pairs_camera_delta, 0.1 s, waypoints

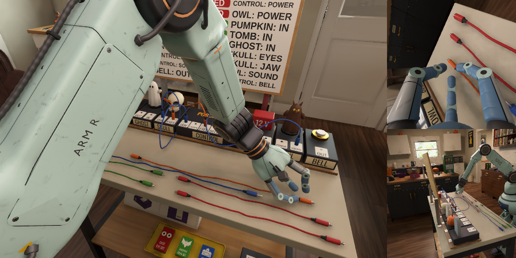R 268 159 575, 70 70 17, -63 47 62, 23, tips 0 -19 146, 17 10 146, -17 10 146. Base. Camera 491, 0 -83 -56

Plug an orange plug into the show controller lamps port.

position x=+6 y=+3 z=-1 grip=+1 thumb thumb_x=+0 thumb_y=-1 thumb_z=+0 index index_x=+0 index_y=+0 index_z=+0 middle middle_x=-1 middle_y=+0 middle_z=+0 | base forward=+0 left=+0 turn_left=+0.0
